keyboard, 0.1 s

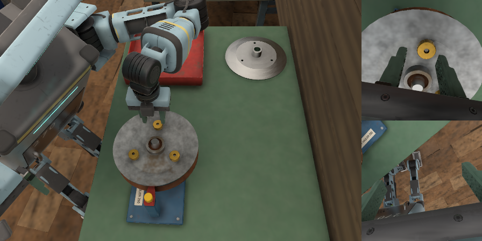R -329 527 144, 0 100 0, -49 0 -87, 110. L -120 703 470, 0 100 0, 100 0 -7, 43. Base. Camera 882, -5 84 55, 100 6 0

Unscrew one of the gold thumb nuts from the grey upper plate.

L> d1 f4
